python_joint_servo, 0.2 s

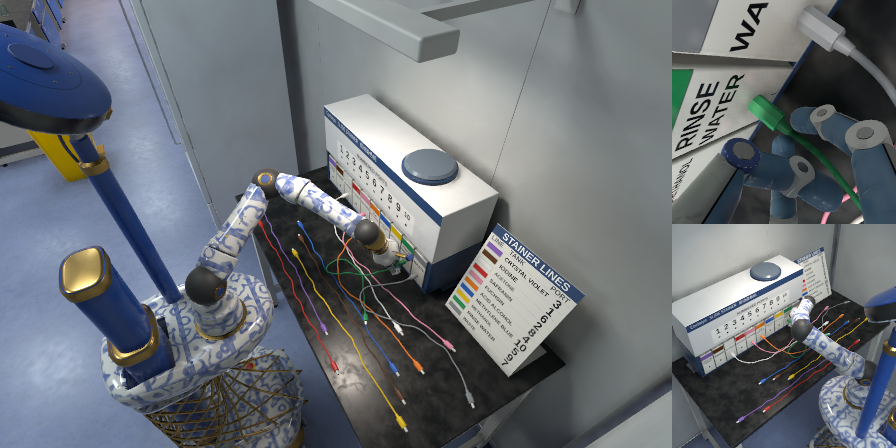R joints -34 60 -74 101 -88 -57 -71, 646 -107 896, 50 0 -86, -86 -1 -50, 21, tips 0 28 103, 12 7 147, -12 7 147. Torso joints 481. Base. Camera 114 -739 1892, 31 64 -70, 88 -47 -3
arm.servo_j([-0.598, 1.042, -1.294, 1.761, -1.540, -1.002, -1.248])
arm.gripper.move(0.021)
arm.move_thumb(0.000, 0.028, 0.103)
arm.move_index(0.012, 0.007, 0.147)
arm.move_middle(-0.012, 0.007, 0.147)
torso.move(0.481)
base.move(0.000, 0.000, 0.000)

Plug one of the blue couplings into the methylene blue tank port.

arm.servo_j([-0.616, 1.025, -1.325, 1.786, -1.545, -1.040, -1.293])
arm.move_thumb(0.000, 0.028, 0.102)
